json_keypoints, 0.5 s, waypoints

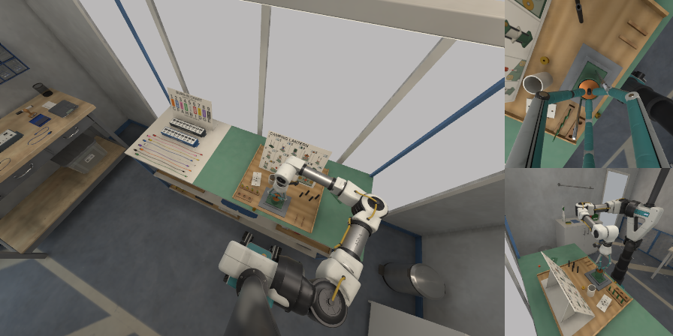R 415 30 144, 0 0 -100, -100 0 0, 17, tips 0 -15 199, 13 7 199, -13 7 200. Base. Camera 37 22 1137, 43 20 -88, 42 -91 0
{"arm": {"points": [414.7, 30.7, 264.3, 433.1, 30.4, 144.2, 395.9, 30.3, 144.3], "thumb": [0.0, -15.0, 199.3], "index": [13.0, 7.4, 199.3], "middle": [-13.0, 7.4, 199.7]}, "base": [0.0, 0.0, 0.000]}

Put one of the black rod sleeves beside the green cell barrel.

{"arm": {"points": [440.6, -3.6, 355.3, 461.1, -6.5, 235.3, 420.0, -0.6, 235.3], "thumb": [0.0, -17.9, 199.3], "index": [15.0, 8.4, 199.3], "middle": [-14.2, 8.0, 199.7]}}
